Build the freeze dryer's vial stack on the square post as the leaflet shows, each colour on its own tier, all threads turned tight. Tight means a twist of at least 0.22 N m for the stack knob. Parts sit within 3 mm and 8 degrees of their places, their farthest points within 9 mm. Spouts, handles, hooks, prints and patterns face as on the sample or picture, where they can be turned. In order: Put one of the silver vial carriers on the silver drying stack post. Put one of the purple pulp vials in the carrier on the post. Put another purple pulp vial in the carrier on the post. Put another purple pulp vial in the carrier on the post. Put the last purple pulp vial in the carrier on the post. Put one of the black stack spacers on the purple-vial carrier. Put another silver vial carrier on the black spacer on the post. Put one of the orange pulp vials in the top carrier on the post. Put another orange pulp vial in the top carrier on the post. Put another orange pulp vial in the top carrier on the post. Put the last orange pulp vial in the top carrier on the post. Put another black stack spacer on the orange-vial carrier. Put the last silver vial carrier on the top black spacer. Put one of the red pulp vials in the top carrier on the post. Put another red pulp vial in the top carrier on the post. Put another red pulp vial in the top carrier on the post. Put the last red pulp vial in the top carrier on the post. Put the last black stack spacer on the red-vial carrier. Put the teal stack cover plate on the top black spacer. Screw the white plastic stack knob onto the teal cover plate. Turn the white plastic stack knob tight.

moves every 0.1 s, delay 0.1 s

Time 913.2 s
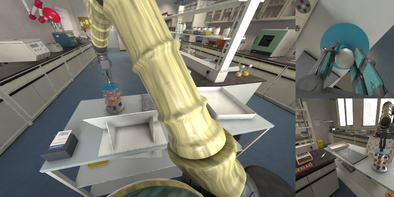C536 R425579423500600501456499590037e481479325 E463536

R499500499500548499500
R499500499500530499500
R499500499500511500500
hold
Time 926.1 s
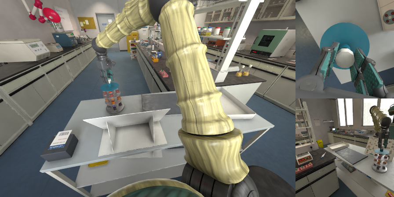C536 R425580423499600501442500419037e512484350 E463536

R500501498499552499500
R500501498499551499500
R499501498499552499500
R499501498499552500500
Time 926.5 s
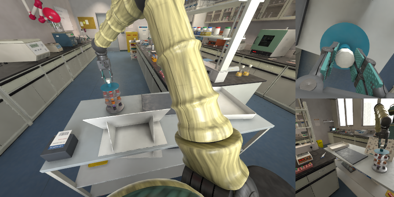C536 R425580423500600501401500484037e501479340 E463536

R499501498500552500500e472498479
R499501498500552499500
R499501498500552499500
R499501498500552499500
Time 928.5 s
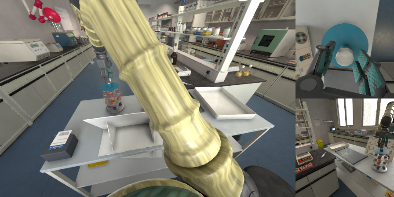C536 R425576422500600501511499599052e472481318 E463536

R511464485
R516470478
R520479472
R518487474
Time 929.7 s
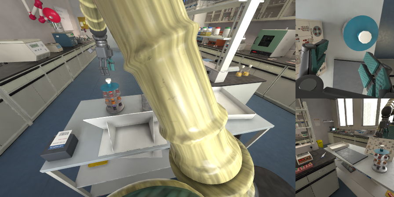C536 R435557408500600501511499599080e481468301 E463536

hold
hold
hold
hold
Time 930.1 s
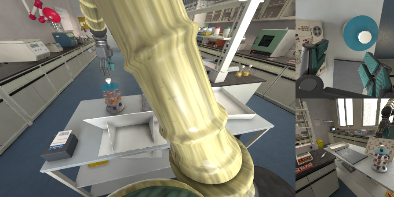C536 R435557408500600501511499599080e481468301 E463536

hold
hold
hold
hold
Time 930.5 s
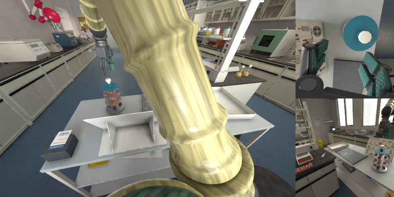C536 R435557408500600501511499599080e481468301 E463536

done
